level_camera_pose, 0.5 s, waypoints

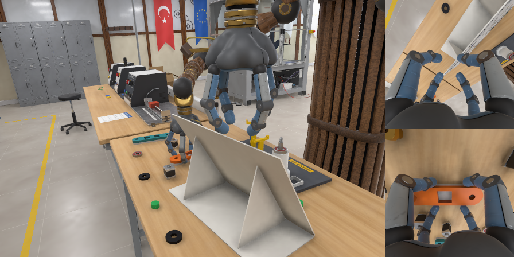R -48 468 1019, 0 100 0, -98 0 21, 93, tips 0 -56 179, 56 0 179, 0 57 179, -56 0 179. L 88 169 510, 0 100 0, -40 0 91, 58, tips 0 39 179, 39 0 179, 0 -38 179, -39 0 179. Base. Camera 491, -2 33 94, 100 6 0
R488617505500600500402500521093t500500500i500500500m500500500r500500500 L522542378500600500460500591058t500500500i500500500m500500500r500500500 B500500500

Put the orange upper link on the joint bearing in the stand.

R488618505500600500402500521067t500511498i488500498m501487498r513499498
